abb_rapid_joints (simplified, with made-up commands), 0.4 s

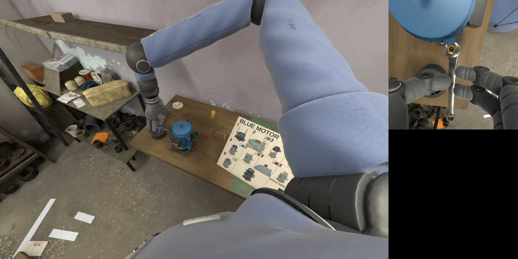R joints 109 23 -111 117 -71 9 44, 642 -19 175, 2 0 -100, -76 65 -1, 4, tips 0 -15 159, 15 11 161, -15 11 160. Torso joints 748. Base. Head -20 49. Camera 131 -30 710, 61 -22 -76, -34 -94 0
MoveAbsJ [109.4,22.9,-110.5,117.5,-70.7,8.9,43.5], v10, fine, tool0;
g_MoveTo 3.5;
Set_thumb [0.0,-14.9,159.4];
Set_index [15.2,11.3,161.0];
Set_middle [-15.2,10.9,160.5];
Set_torso [748.0];
Set_base [0.0,0.0,0.0];
Set_head [-19.7,49.0];

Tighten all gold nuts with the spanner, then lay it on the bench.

MoveAbsJ [109.0,23.3,-110.3,117.0,-70.9,9.4,45.9], v10, fine, tool0;
g_MoveTo 0.0;
Set_thumb [0.0,-11.2,157.1];
Set_index [15.2,9.3,160.4];
Set_middle [-15.2,7.7,158.4];
Set_head [-19.7,48.9];
